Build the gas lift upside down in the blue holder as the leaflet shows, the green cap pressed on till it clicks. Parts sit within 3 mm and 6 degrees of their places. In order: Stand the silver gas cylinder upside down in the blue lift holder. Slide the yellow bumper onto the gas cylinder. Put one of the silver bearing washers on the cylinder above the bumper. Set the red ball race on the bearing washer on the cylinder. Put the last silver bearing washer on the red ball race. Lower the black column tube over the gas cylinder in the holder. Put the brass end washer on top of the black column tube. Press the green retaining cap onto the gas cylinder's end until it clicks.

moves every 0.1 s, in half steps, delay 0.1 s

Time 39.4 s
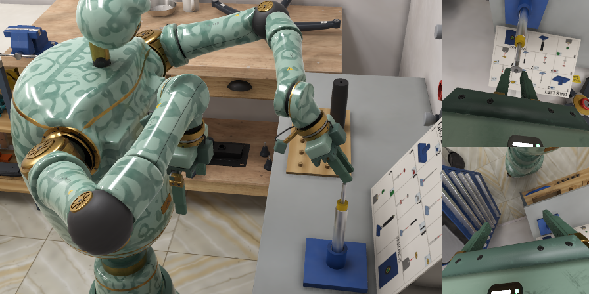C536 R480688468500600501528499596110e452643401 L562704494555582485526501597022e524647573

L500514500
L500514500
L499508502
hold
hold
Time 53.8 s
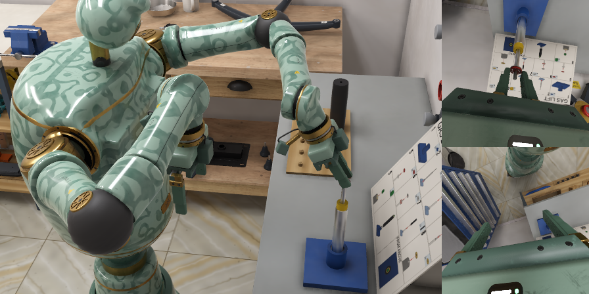C536 R480688468500600501528499596110e452643401 L561707494548587487526501597034e526652572

hold
L497488500
L493466505500500503500
L478464521501500506500
L458486545502502510500
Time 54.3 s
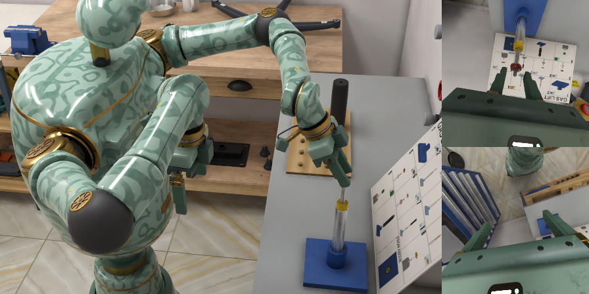C536 R480688468500600501528499596110e452643401 L560703495547587487526501597036e525649575

L450512570504504514500
L462536588506504515500
L479550594506502515500
L495556597506500515500
L511556597504498514500
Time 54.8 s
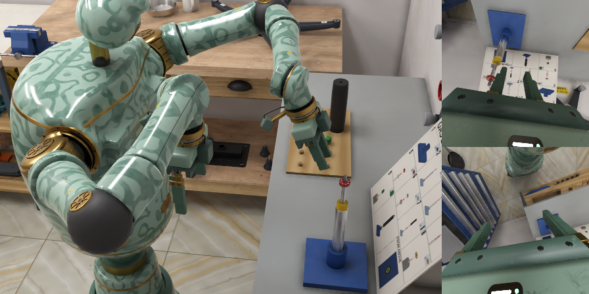C536 R480688468500600501528499596110e452643400 L551710516536593489528500596036e525652595

L519556596503498513500
L523556594504500511500
L525556593505500509500
L525556593504498511503
L522556593504498511500
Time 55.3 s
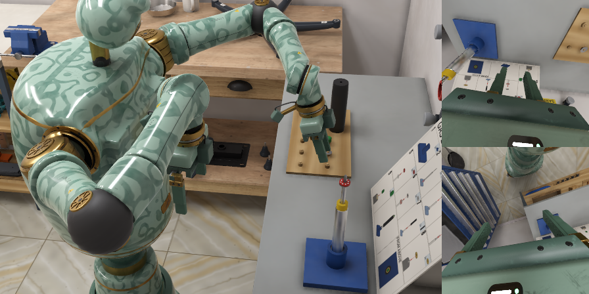C536 R480688468500600501528499596110e452643400 L557725541526596492528500596036e520663615

L517558592504498511500
L516558591504500511500
L516558591504500511500
L516560591504498511500
L516560591504498511500
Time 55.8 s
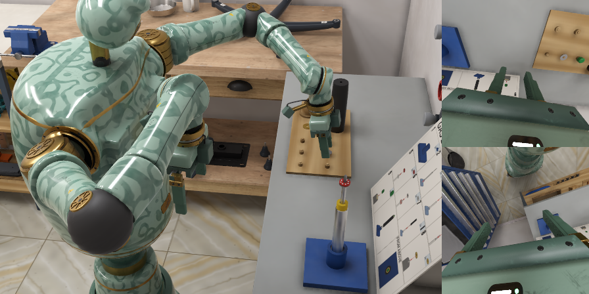C536 R480688468500600501528499596110e452643400 L563741567515599495527500596039e513671627

L516560591504500511500
L518560588502500510500e491516511
L520558586502498510500
L519554583504498508500
L516548575504500508500
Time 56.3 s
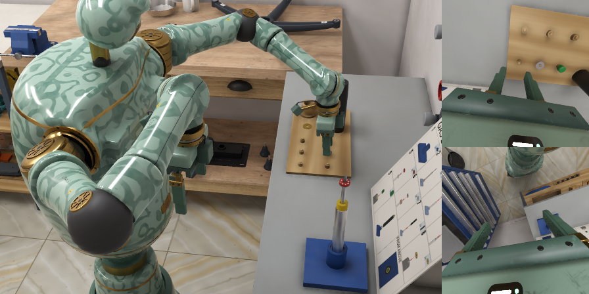C536 R480688468500600501528499596110e452643400 L568757588506600498526501597039e510676630

L513538560502500507500
L508530543503500505500
L505518525
L504506511502500501500
L500500503
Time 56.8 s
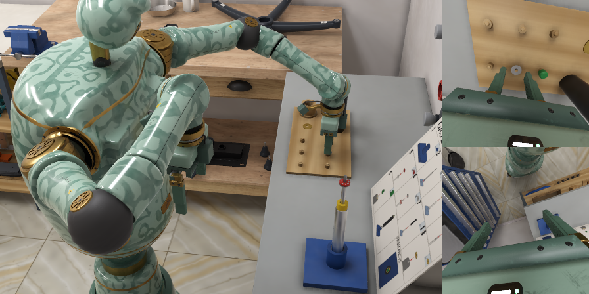C536 R480688468500600501528499596110e452643401 L571767603500600500526500597039e511681628

hold
hold
L497508500
L496518499498500499500
L497518497
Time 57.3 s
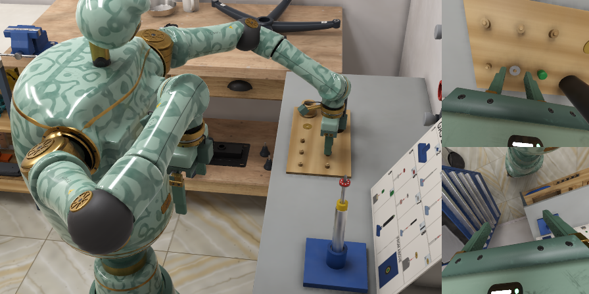C536 R480688468500600501528499596110e452643401 L571769603500600500526500597039e511682628

L498512499
L498508499
hold
L500498500
L500498500500500500461
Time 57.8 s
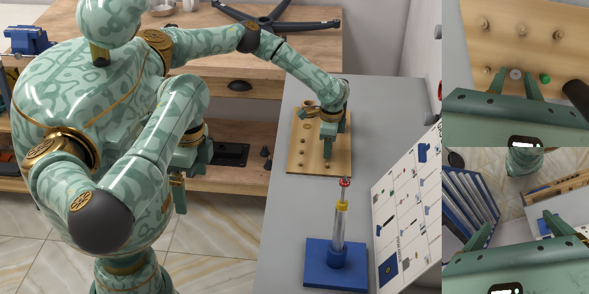C536 R480688468500600501528499596110e452643401 L571771603500600500526500597039e511683627

hold
hold
hold
L499498502
L499490502
L500480500
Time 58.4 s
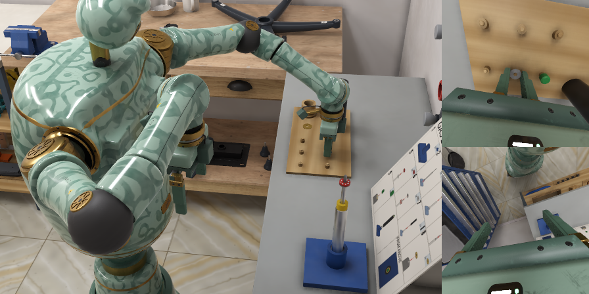C536 R480688468500600501528499596110e452643401 L571770603500600500526500597023e511683628

L498474499
L498474499
L499482502
hold
hold
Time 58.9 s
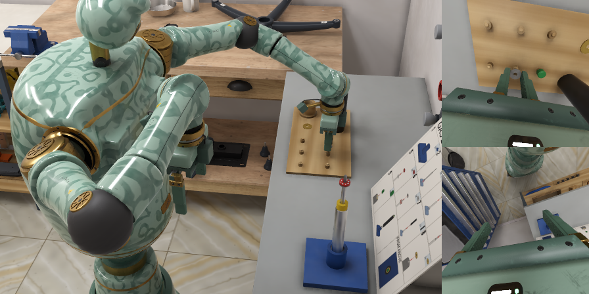C536 R480688468500600501528499596110e452643401 L571765603500600500526500597023e510680629

hold
hold
hold
L498500499
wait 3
L498486483
L496470463
L495456447
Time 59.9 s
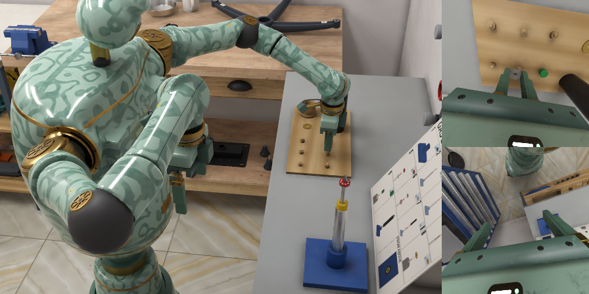C536 R480688468500600501528499596110e452643401 L571763601500600500526500597023e510680629

L494448435
L496440427
L495434421500498500500e519466477
L493434417e521464471
L492434416e522464467
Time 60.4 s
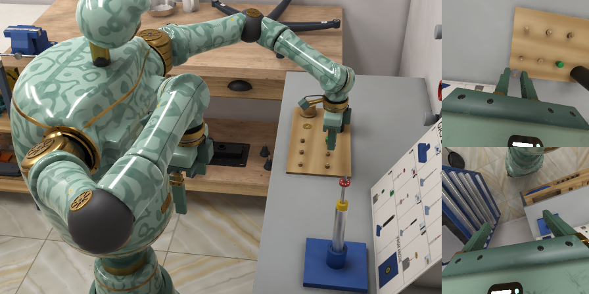C536 R480688468500600501528499596110e452643401 L569748581501600500525500597023e514674625

L492436416e523466462
L492436416e524472458
L493436417e525468451
L493436417
L492436416
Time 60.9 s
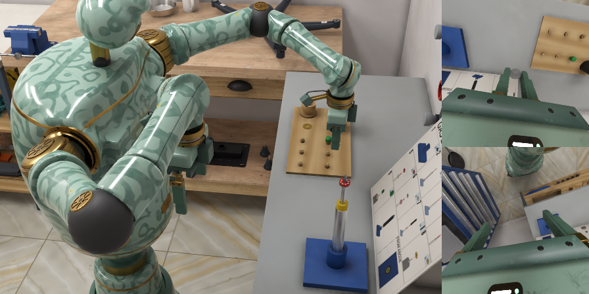C536 R480688468500600501528499596110e452643401 L567729556500600500525500597023e522662611

L492438416
L492438416
L493438414500500500500
L493438414
L492440413
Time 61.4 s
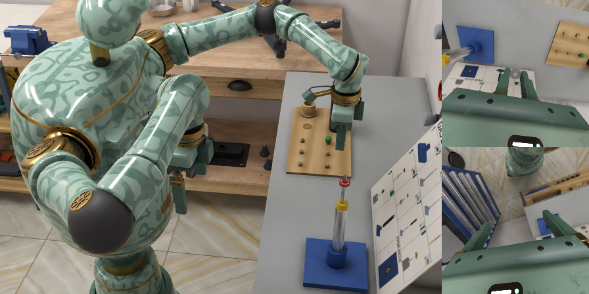C536 R480688468500600501528499596110e452643401 L565712533500600500525500597023e525653593

L490442411500500500500
L490444411
L488452410
L488458410
L489468416
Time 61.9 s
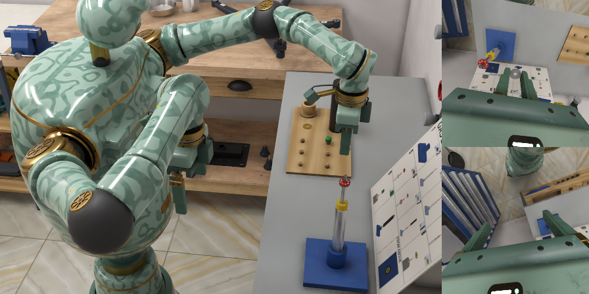C536 R480688468500600501528499596110e452643401 L562698508499600501525499597023e524646568

L489478426
L490488443
L492494460e490512453
L495496478500502500500e494514472
hold
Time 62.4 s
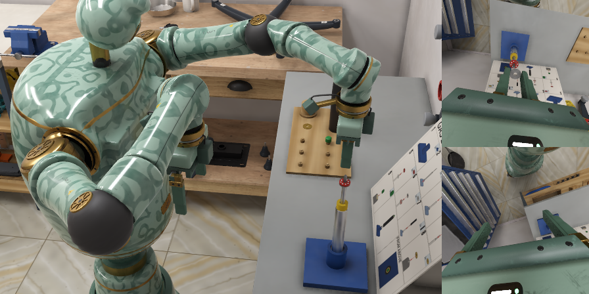C536 R480688468500600501528499596110e452643401 L559694494499600501526499597023e520648553

hold
hold
hold
hold
L502514501
L502528501
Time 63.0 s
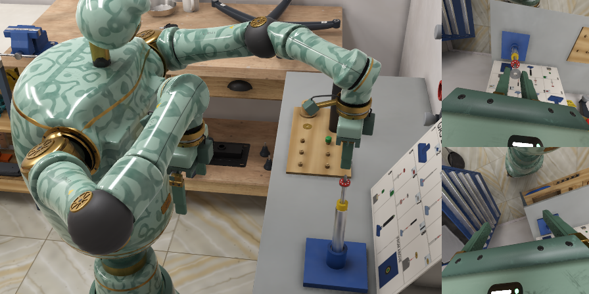C536 R480688468500600501528499596110e452643401 L560694494499600501526499597023e520648553

L500534503
L500532503
L500522500
L500514500
L498510499
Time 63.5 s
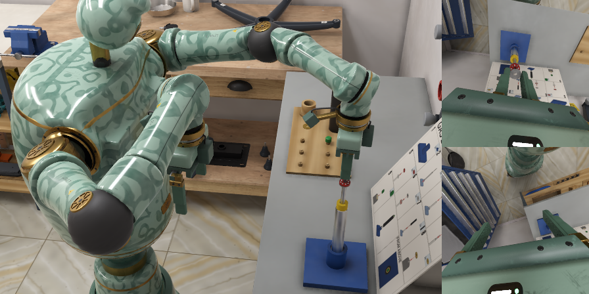C536 R480688468500600501528499596110e452643401 L560702494499600501526499597023e521652554

L497510500
L499510502
L499512502
L500514500
L500514500
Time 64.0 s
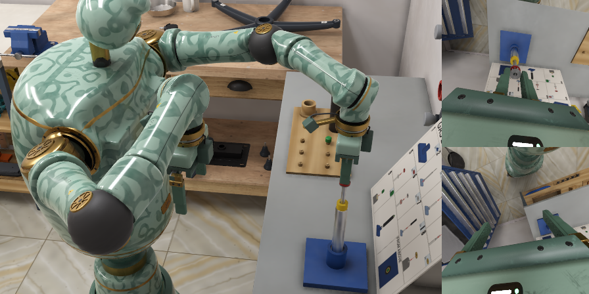C536 R480688468500600501528499596110e452643401 L560706494499600501526499597023e522654555

hold
L499502502
hold
hold
L500500500500500500513
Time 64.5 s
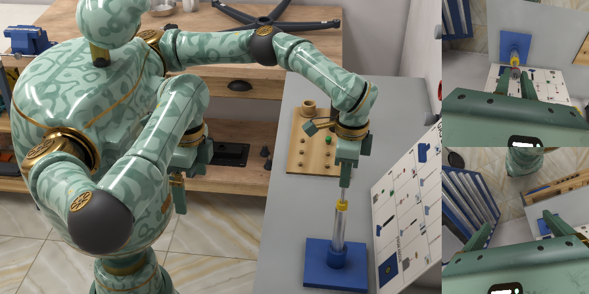C536 R480688468500600501528499596110e452643401 L560707494499600501526499597023e522654555

hold
hold
hold
L499494502
L499476504
L501458511
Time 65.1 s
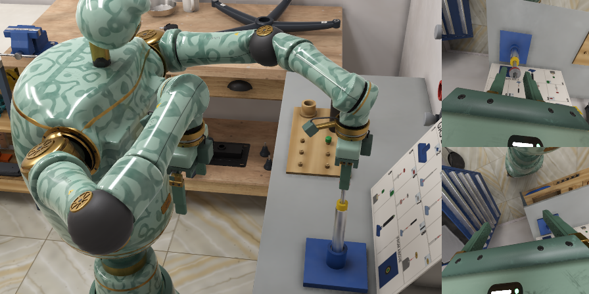C536 R480688468500600501528499596110e452643401 L560707494499600501526499597036e522653555

L504454537500502500500
L506458565500504497500
L511472587500504497500
L515486601500506497509
L514498605500506497500
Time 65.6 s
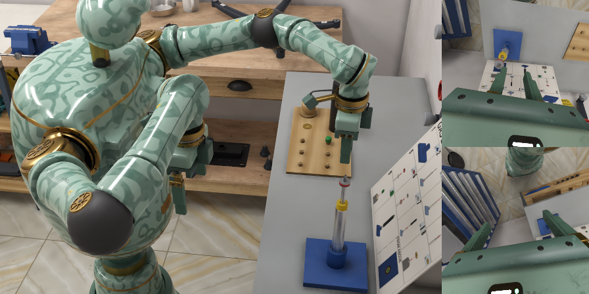C536 R480688468500600501528499596110e452643400 L562697507501600500528499596036e524648568

L514506605500506497513
L514514605498506499500
L516520604498504499509
L516524604501504498500
L514526602501506498508
